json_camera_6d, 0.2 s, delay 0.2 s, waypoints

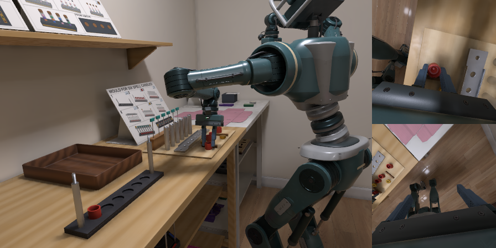R 440 -318 1412, 5 97 23, 80 -18 58, 110. L 95 81 1151, -5 100 -1, -91 -4 40, 30. Base. Camera 377, -5 -97 -23
{"right": {"position": [0.440, -0.318, 1.412], "rotation": [-0.603, -0.150, 0.784, 0.796, -0.178, 0.578], "gripper": 0.110}, "left": {"position": [0.095, 0.081, 1.151], "rotation": [-0.401, -0.026, -0.916, -0.915, -0.041, 0.402], "gripper": 0.030}, "base": [0.000, 0.000, 0.000]}

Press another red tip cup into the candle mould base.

{"right": {"position": [0.440, -0.318, 1.413], "rotation": [-0.603, -0.150, 0.784, 0.796, -0.178, 0.578], "gripper": 0.110}, "left": {"position": [0.062, 0.043, 1.101], "rotation": [-0.401, -0.025, -0.916, -0.915, -0.040, 0.402], "gripper": 0.019}, "base": [0.000, 0.000, 0.000]}
